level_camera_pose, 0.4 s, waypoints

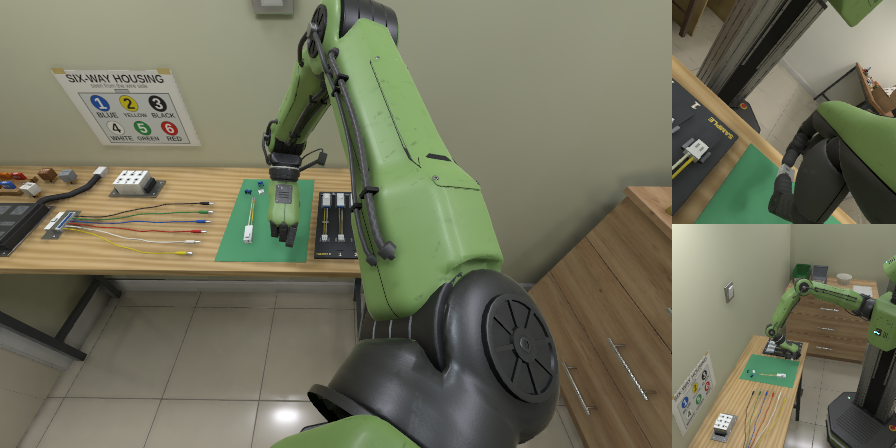R -109 510 410, -14 99 -9, 7 -8 -99, 2, tips 18 34 106, 19 58 108, 6 44 63, -10 42 56. Head -55 48. Camera 1349, 0 74 67, 100 0 0
R473627352486599491507492401002t500500500i500500500m500500500r500500500 E500500

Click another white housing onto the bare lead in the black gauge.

R473616352486599491507492401000t500502499i500497498m500500502r500500501
